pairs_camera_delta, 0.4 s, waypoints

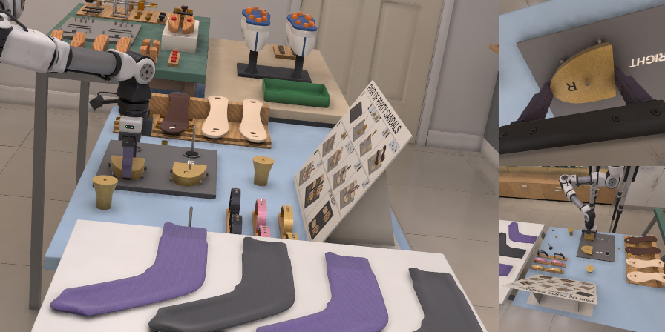R -271 -4 1838, -12 93 34, -4 -35 94, 89. Base. Camera 687, 12 -93 -34

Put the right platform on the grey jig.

position x=+0 y=+3 z=+2 grip=+12
